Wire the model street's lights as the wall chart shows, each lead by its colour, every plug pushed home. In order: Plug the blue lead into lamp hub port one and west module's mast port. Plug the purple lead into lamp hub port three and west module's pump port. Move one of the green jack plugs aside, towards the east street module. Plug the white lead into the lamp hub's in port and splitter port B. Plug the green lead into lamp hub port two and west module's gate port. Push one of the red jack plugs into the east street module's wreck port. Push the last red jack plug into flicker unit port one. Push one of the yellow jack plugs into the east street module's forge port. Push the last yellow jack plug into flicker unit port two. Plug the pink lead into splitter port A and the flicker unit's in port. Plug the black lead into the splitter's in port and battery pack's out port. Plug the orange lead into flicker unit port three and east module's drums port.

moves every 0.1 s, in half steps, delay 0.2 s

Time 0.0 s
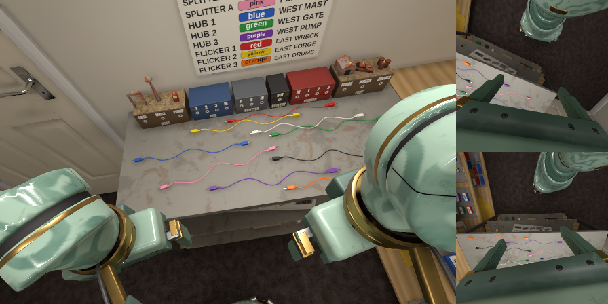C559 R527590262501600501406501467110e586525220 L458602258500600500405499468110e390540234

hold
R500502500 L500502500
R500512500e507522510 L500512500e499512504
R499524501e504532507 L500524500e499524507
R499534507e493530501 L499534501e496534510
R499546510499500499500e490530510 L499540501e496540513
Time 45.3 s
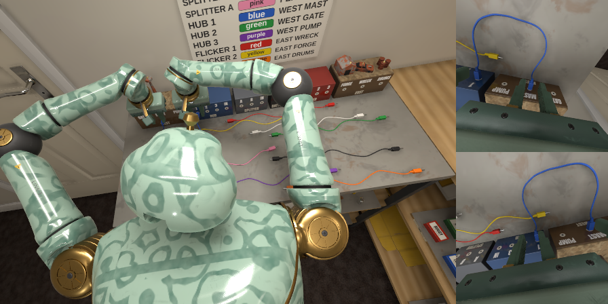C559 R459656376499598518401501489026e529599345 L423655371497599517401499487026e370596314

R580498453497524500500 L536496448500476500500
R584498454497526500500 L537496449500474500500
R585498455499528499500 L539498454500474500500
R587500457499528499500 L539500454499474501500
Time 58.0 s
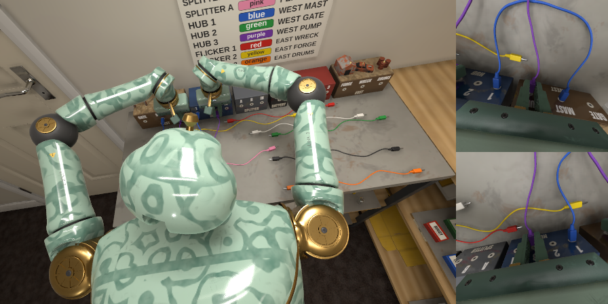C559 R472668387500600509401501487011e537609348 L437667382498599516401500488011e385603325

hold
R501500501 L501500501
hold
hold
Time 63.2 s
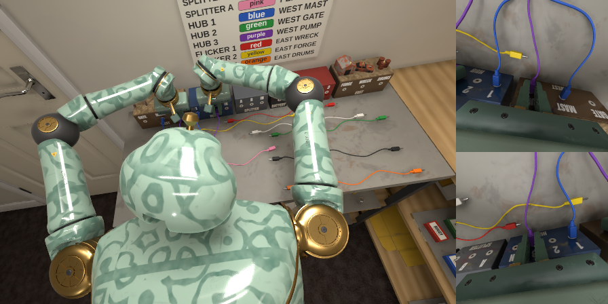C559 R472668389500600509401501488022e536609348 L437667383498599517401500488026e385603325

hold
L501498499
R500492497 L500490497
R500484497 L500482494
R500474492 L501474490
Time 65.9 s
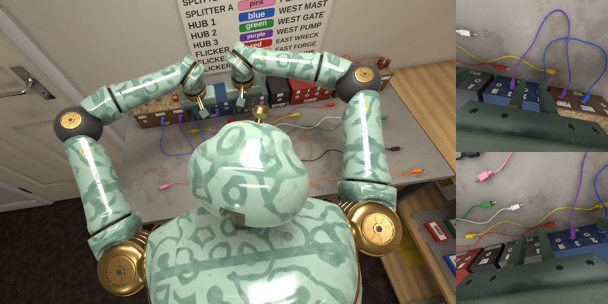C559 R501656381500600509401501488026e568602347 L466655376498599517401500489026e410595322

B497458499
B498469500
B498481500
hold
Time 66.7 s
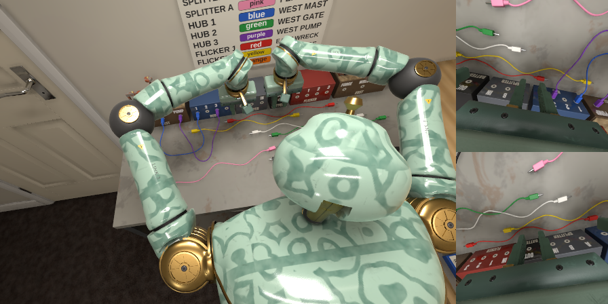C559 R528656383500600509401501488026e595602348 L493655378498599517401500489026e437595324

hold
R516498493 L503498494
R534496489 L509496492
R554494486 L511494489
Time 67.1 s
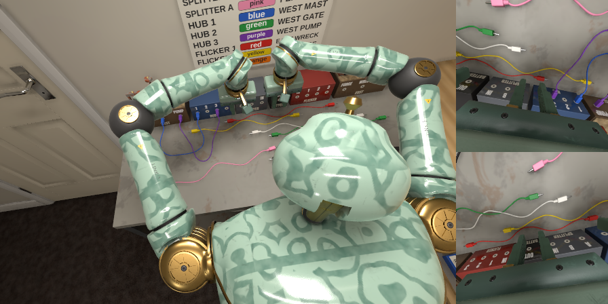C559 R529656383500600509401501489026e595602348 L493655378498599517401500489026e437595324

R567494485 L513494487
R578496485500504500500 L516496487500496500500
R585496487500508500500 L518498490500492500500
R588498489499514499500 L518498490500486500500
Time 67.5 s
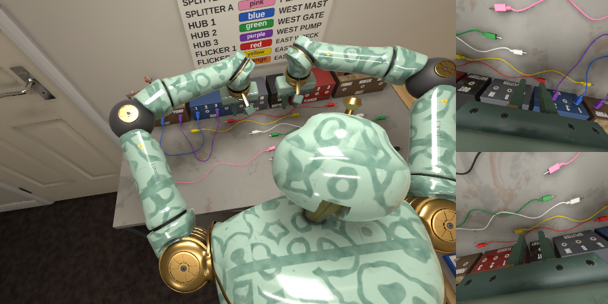C559 R539655380500600509401501489026e606601346 L495654376498599517401500489026e437595324

R589500491500522497500 L517498492500478500500
R588500492500528497500 L514500492500472500500
R586500494501532499500 L514502492500468500500
R581502496501534499500 L516502493500468500500
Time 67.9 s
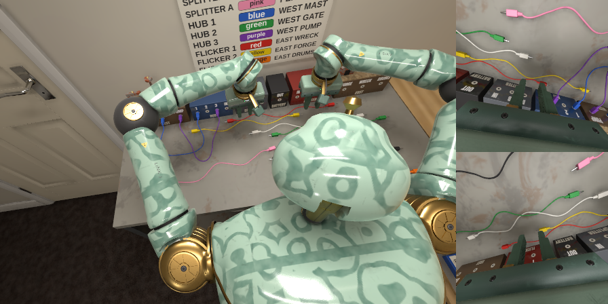C559 R560655378502599510400501502026e626602337 L499654374496599516403500475026e441594325

R576502498500532497500 L514502494500468500500
R571502498500532497500 L511504494500466500500
R565502498503532497500 L511504494500466500500
R561502499503532497500 L513504496500468500500
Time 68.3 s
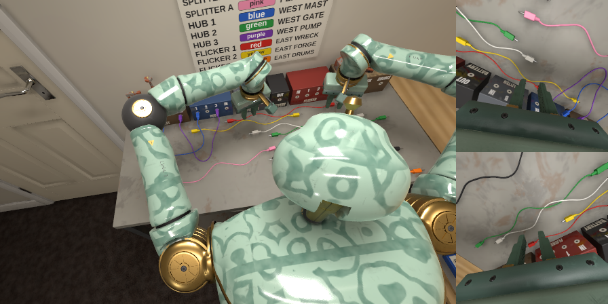C559 R578656378505599510403502526026e637604330 L503655373492599515412500452026e446594327

R559504500501534499500 L513504496500468500500
R555506499501534499500 L510506496500468500500
R552506499500532497500 L509506497500468500500
R550504499500532497500 L510506496500468500500
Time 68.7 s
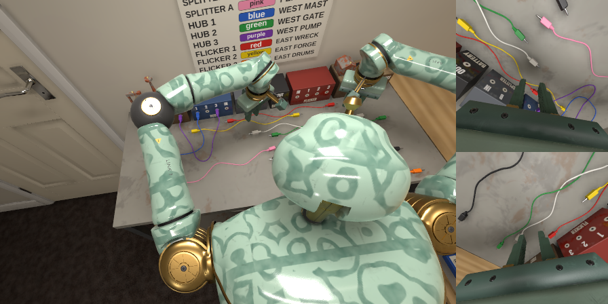C559 R591657378508599510413502550026e643606324 L505656372489599512427500432026e450594328

R547504499503532497500 L510506496500468500500
R544506499503532497500 L509506494500468500500
R542508498501532499500 L507506496500468500500
R541508499501532499500 L506508497500468500500
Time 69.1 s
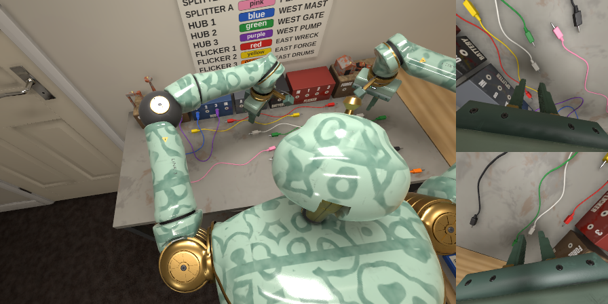C559 R601658378511599508426503567026e646608321 L507658371486599509443500417026e453595329

R538508499501532499500 L507510496500466500500
R534508500503532497500 L507510496500468500500
R533508499503532497500 L506508497500468500500
R533510499501532499500 L506510497501468501500
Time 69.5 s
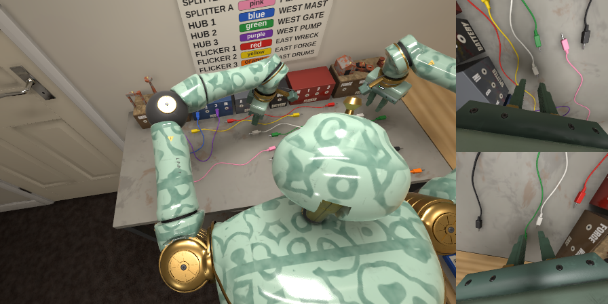C559 R611660378514599506447502585026e650611318 L509660371484599505469500405026e456597331

R530512499501532499500 L506512497501468501500
R527516499501532499500 L506516497500468500500
R524518499501532499500 L504518496500468500500
R521520499501526499500 L504520496500472500500
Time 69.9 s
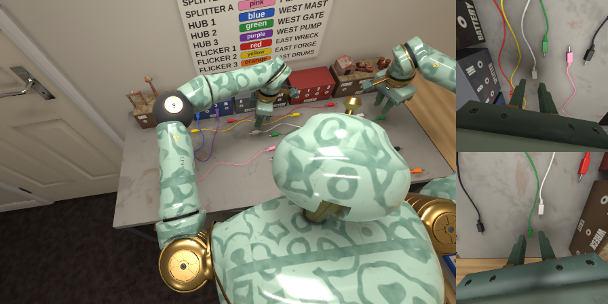C559 R617663378516599504467502594026e651612317 L510662371483598502490500400026e458598331

R518522499501520499500 L501522496500480500500
R513524499501512499500 L499524496500490500500
R508522500 L497522497
R504512499 L499512499
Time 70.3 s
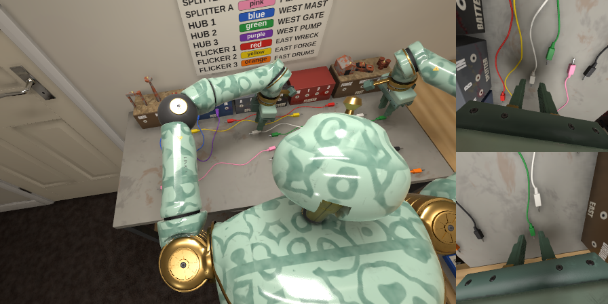C559 R622668378518598501486501599026e652615316 L511667370483598498511499401026e459602333

hold
R499498499
L499500499
hold
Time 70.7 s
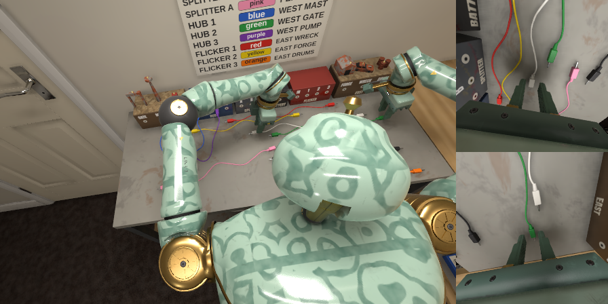C559 R623671378518598501488501599026e652616315 L510670370483598497512499401026e459604333

R501502499
R501506499
R501510499
R501514499499498501500
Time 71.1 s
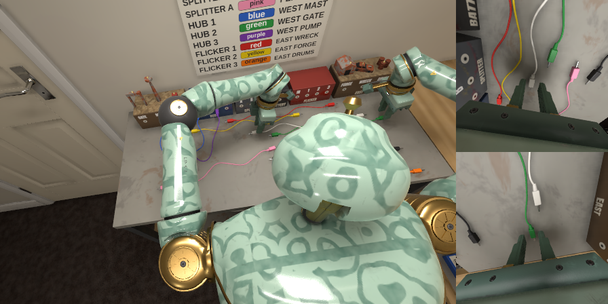C559 R623671378518598501488501599026e652616315 L510670370483598497512499401026e459604333

R501516499
R501516499
R501514499
R501512499
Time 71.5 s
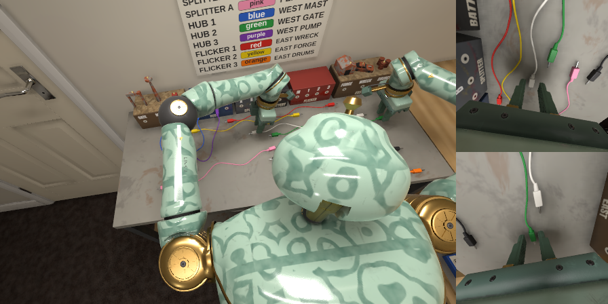C559 R624675378517598501487501599026e652617316 L510670370483598497512499401026e459604333

R501508499501500501500
R501504499
hold
hold
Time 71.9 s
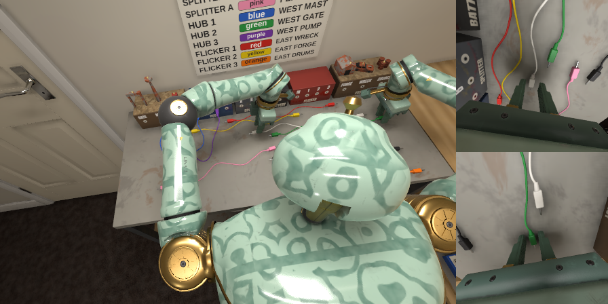C559 R624677378517599501487501599026e653618315 L510670370483598497512499401026e459604333

R500500500500500500474
hold
R499498499
hold
hold
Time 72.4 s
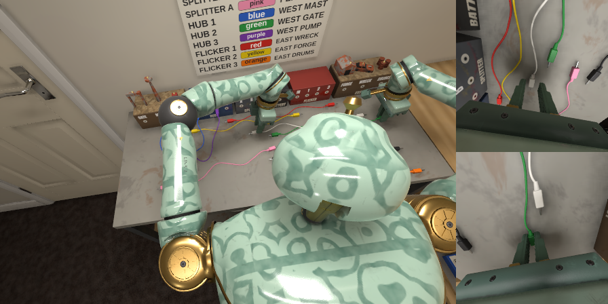C559 R624678378517599501487501599011e653619315 L510670370483598497512499401026e459604333

hold
R500490500
R500478500
R499468501
R499462504
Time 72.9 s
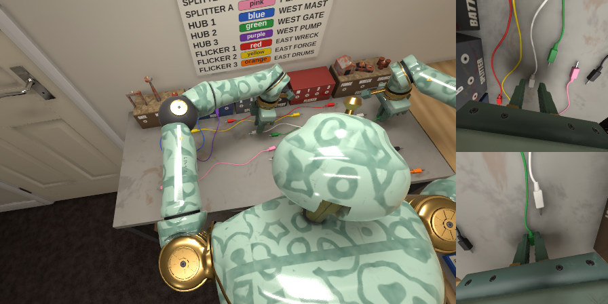C559 R624676378517599501487501599011e653618315 L510670370483598497512499401026e459604333

R499458507
R497456514
R496458521501502499500
R494464528
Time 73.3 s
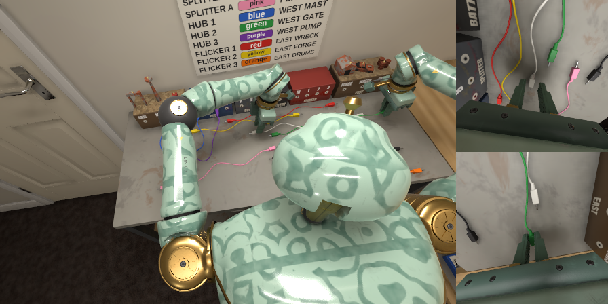C559 R624669379517599501487501599011e652616316 L510670370483598497512499401026e459604333

R493478535500502500500
R493494538500502500500
R493512535500502500500
R494528531
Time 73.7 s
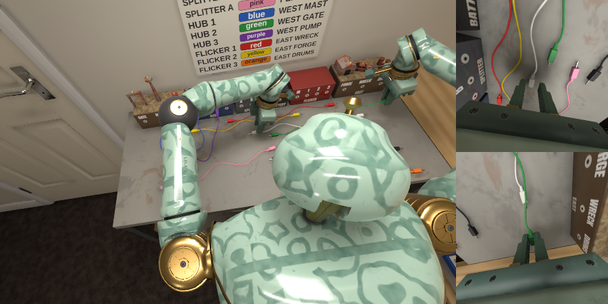C559 R623662386517599501488501599011e648612321 L510670370483598497512500401026e459604333

R497538523501502499500
R497542514
R499538507
R499532501
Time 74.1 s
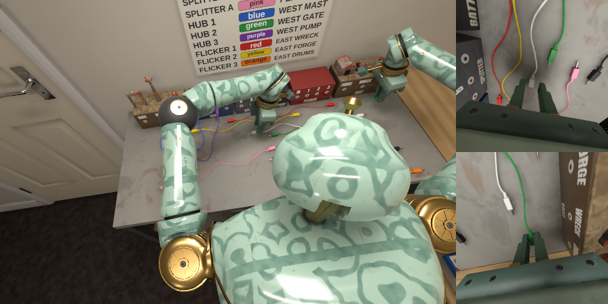C559 R621667393517598500490502599011e643613326 L510670370483598497512499401026e459604333

R499522499
R499516499
R501510499
R501506499
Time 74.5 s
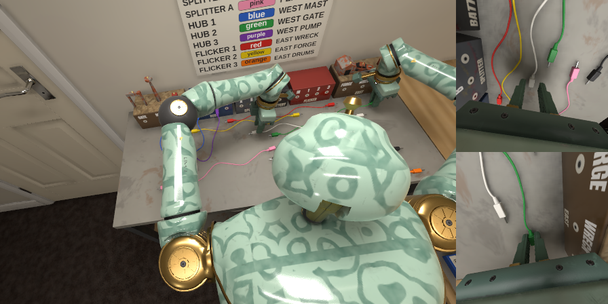C559 R621675394518598501490501599011e643617328 L510670370483598497512499401026e459604333

R500504497
R499504499
hold
hold
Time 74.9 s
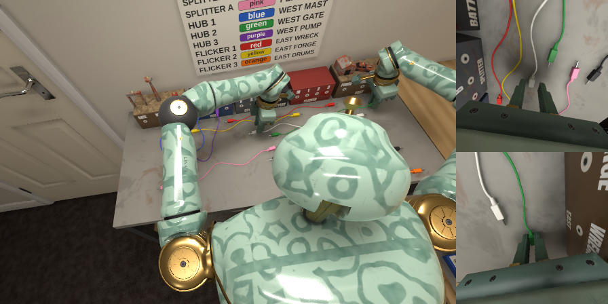C559 R621677394517598501490501599011e643617328 L510670370483598497512499401026e459604333

hold
R500498497500500500515
hold
R501498499
hold
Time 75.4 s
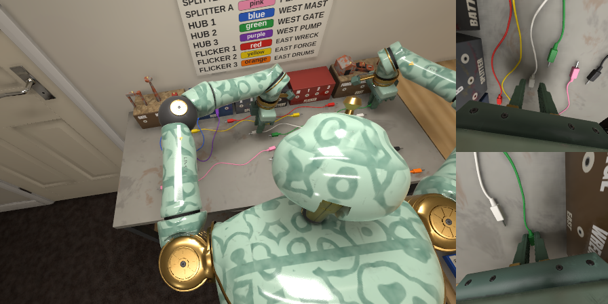C559 R621677394517598501490501599025e643618328 L510670370483598497512499401026e459604333

R499494499
R497486497
R496478499
R496474499
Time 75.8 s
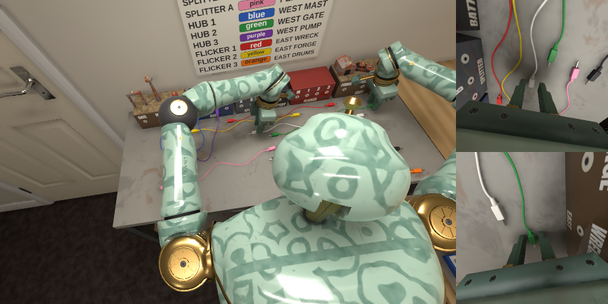C559 R621676394517598501490501599026e643617327 L510670370483598497512499401026e459604333

R496476499
R499482499
R499488499
hold
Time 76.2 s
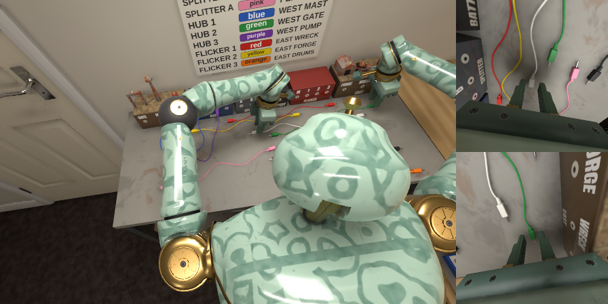C559 R620672394517598501490501599026e643615327 L510670370483598497512499401026e459604333

hold
hold
R492496494
R482494487
R473492479
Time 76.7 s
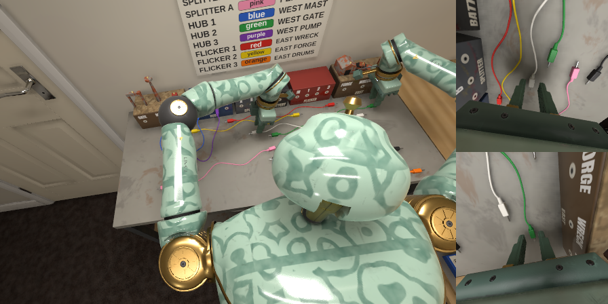C559 R620671394517598501490501599026e643615328 L510670370483598497512499401026e459604333

R466492474501498501500
R461496471
R459500470500498500500
R463502471
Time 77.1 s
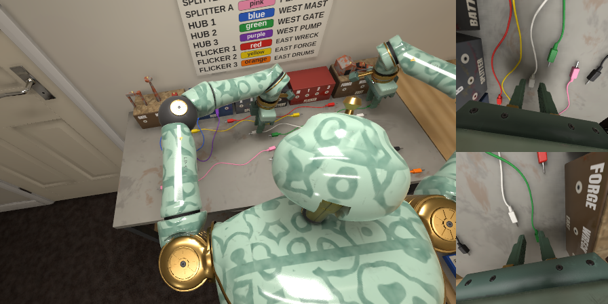C559 R614670390517598501489501599026e643614327 L510670370483598497512499401026e459604333

R468504476500498500500
R478504483
R485502487
hold
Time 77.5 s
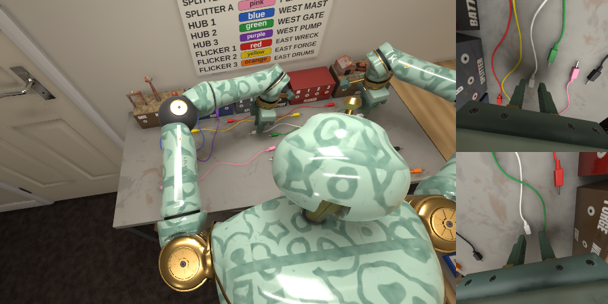C559 R606670384518598502488500599026e644614327 L510670370483598497512499401026e459604333

R497500497
hold
hold
R501502499 L499502499500498500500
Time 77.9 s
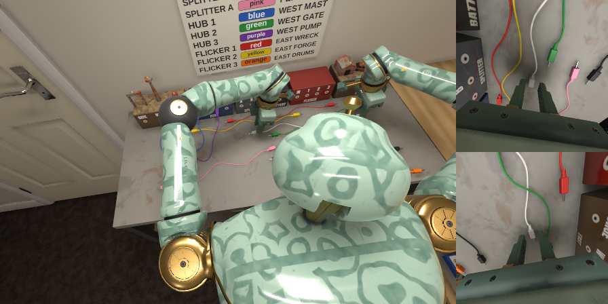C559 R604671382517598502488500599026e643615327 L510670370483598497512499401026e459604333

R501504499 L497504500500496500500
R501508499 L496508499500496500500
R501512499499502499500 L494512497500494500500
R501516499 L494516497500492500500
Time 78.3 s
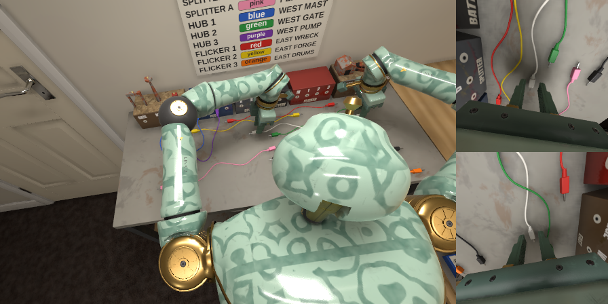C559 R605672382517598502488500599026e644615327 L510671370483598497514499401026e459604334

R501516499500502500500 L494518497500494500500
R503514497 L494516497500496500500
R503510497 L496512499
R501508499 L499508499
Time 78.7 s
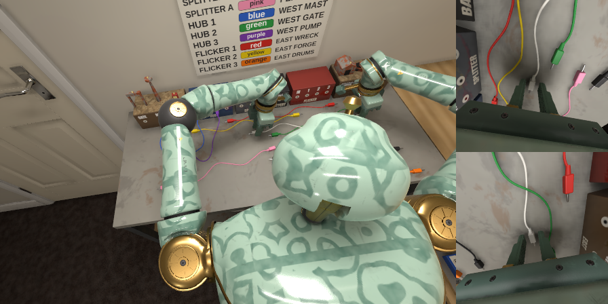C559 R605675382518598501489501599026e643616327 L509675370483598496518499402026e458606334

R500506500 L499504499
L499502499
hold
hold
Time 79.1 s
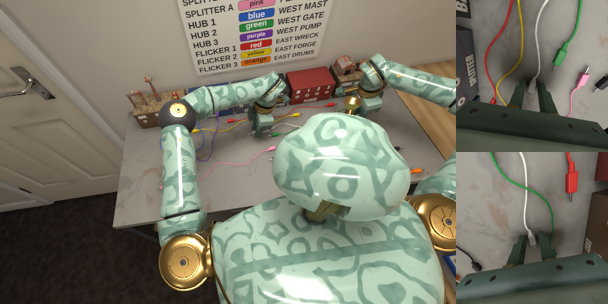C559 R605677382518598501489501599026e644617327 L508677370483598496519499402026e457608334

hold
R500498500500500500474 L501498499500500500474
hold
R500498497
hold
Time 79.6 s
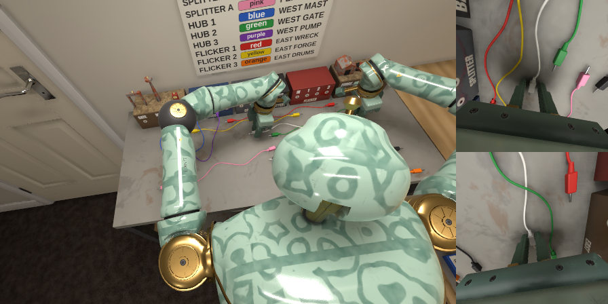C559 R605677382518598501489501599011e644617327 L508677370483598496519499402013e457608334

hold
hold
R501496490 L499496499
R502494479 L499492499
R502490467 L500486497
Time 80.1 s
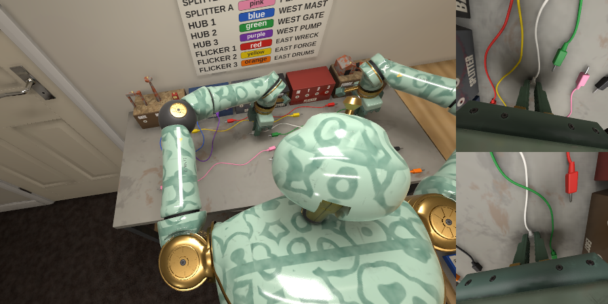C559 R605677382518598501489501599011e644617327 L508677370483598496519499402011e457608334

R503488460 L500482497
R500488455 L500482497
R499486450 L500480494
R498482452 L499478493
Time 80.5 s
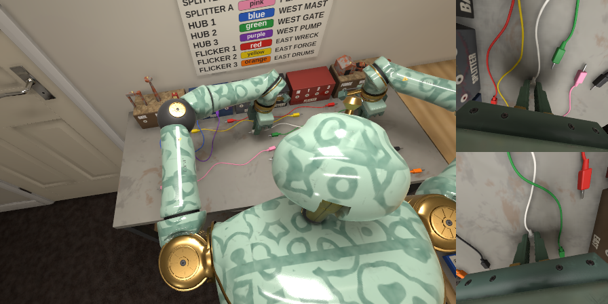C559 R606675375518598501489501599011e648617322 L508674369483598496519499402011e457606334

R495480452499498501500 L499474493500504500500
R490474456499494501500 L496472493500510500500
R488468462499488499500 L496468493500516500500
R483460472499486499500 L494464491500520500500
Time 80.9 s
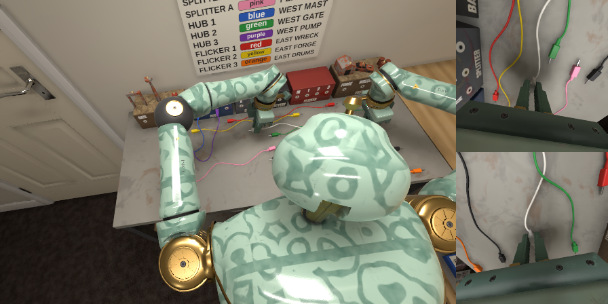C559 R605672366517598502488501599011e651617318 L508670368483598496517499402011e456603333

R482456479500486500500 L493462493500520500500
R482460487500490500500e493476504 L494466494500516500500
R484466496499494499500 L496474496500512500500
R489476500499496501500 L496482496
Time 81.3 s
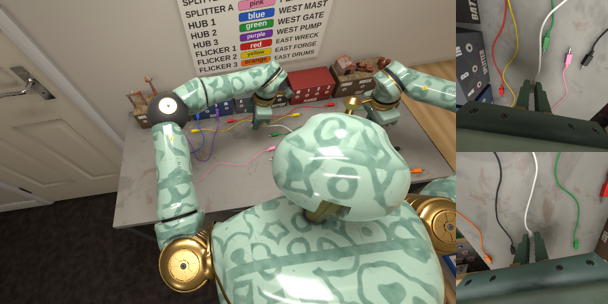C559 R602664359517598503479500598011e652614316 L507662367483599499504499400011e455598331

R493484501 L497488497500502500500
R497490500500498500500 L499492499
R499496499
hold
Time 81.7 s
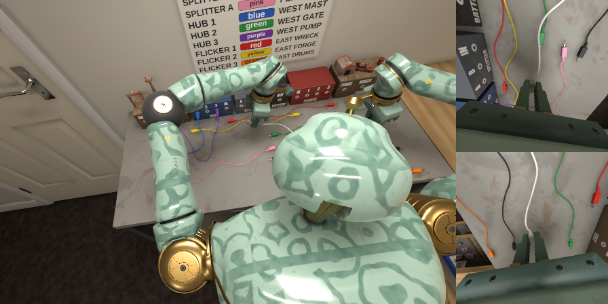C559 R599659359517599503476501597011e650611317 L506658366483599500498499400011e454595329

hold
R486494503500494500500 L496494501500506500500
R469490508500488500500 L491490506500514500500
R456486515500480500500 L486488508500520500500
